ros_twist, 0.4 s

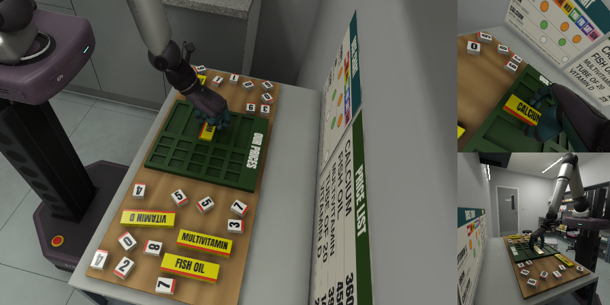R 504 68 43, -1 1 -100, 100 0 -1, 41, tips 15 18 124, 24 74 125, 6 74 125, -10 42 56, -22 41 51. Base. Camera 642 -515 682, -8 61 -79, 97 22 7

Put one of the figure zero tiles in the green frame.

twist: {linear: {x: 0.001, y: -0.001, z: 0.013}, angular: {x: 0.00, y: 0.00, z: 0.00}}
gripper: {position: 0.041}
thumb: {thumb_x: -0.001, thumb_y: 0.003, thumb_z: 0.000}
index: {index_x: 0.000, index_y: 0.000, index_z: 0.000}
middle: {middle_x: 0.000, middle_y: 0.003, middle_z: 0.000}
ring: {ring_x: 0.000, ring_y: -0.004, ring_z: 0.020}
little: {little_x: -0.001, little_y: -0.003, little_z: 0.009}
cmd_vel: {linear: {x: 0.000, y: 0.000}, angular: {z: 0.000}}
